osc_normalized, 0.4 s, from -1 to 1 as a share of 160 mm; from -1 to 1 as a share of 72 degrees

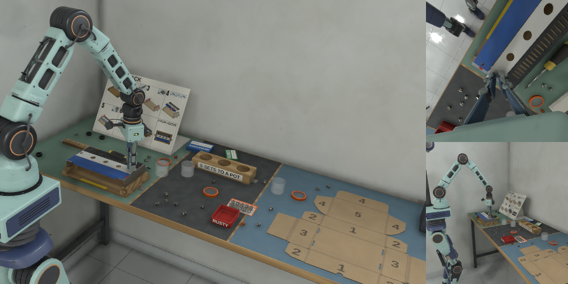R 470 -109 90, 0 0 -100, 63 78 0, 9. Base. Camera -780 -921 962, 83 33 -45, 41 -91 9

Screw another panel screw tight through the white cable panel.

[-0.002, -0.002, 0.000, -0.002, 0.001, -0.640, 1.00, 0.000, 0.000, 0.000]
